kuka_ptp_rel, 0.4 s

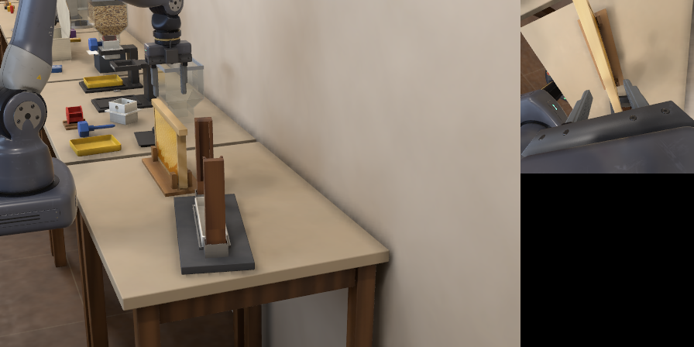R joints -27 26 86 0 68 117, 448 195 242, 0 -1 -100, 100 1 0, 60. Torso joints 473. Base. Camera 34 -1810 777, 29 89 -35, 95 -31 -1

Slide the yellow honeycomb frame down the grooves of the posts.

PTP_REL {A1 -2.69, A2 1.30, A3 -1.53, A4 0.08, A5 0.19, A6 2.02}
